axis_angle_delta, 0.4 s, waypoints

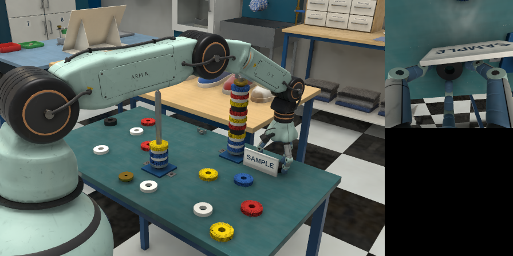R 653 -155 18, 1 -1 -100, 60 80 0, 58, tips 0 -43 146, 37 22 146, -21 12 147. Base. Camera -340 -626 612, 70 58 -41, 65 -76 2

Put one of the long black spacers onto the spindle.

position: 0.0 0.0 0.0; rotation: 0.62 -0.36 0.69 0.5; gripper: 2.6; thumb: 0.0 1.3 0.0; index: -1.1 -0.6 0.0; middle: 1.1 -0.6 0.0
base: 0.0 0.0 0.0
